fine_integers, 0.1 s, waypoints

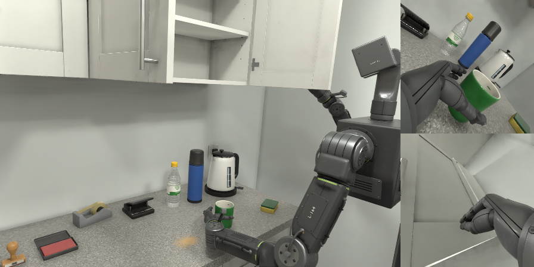R 414 -172 633, 22 95 20, 60 -29 74, 0, tips 12 34 105, 18 42 105, 3 41 105, -10 42 103, -24 44 92. L 519 194 65, 17 -98 -14, -99 -17 1, 81, tips 13 15 101, 18 -91 103, 3 -95 103, -10 -93 101, -23 -89 85. Camera -218 990 599, 73 -65 -18, -66 -75 5
41371,-17154,63302,-8055,-15905,-21196,0,1166,3399,10476,1756,4161,10533,327,4118,10515,-1048,4176,10250,-2366,4381,9201,51865,19378,6533,14474,-12151,12493,8060,1273,1474,10103,1756,-9135,10323,336,-9467,10300,-1023,-9263,10063,-2323,-8917,8482

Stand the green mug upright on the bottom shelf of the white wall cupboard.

41461,-17170,63293,-8055,-15906,-21192,57,1265,3784,10368,1714,3939,10420,340,4090,10533,-1046,4269,10246,-2353,4459,9199,52315,16856,6333,14438,-12303,12457,7706,1268,606,10389,1756,-8637,10516,338,-8934,10485,-1025,-9067,10189,-2331,-8861,8499
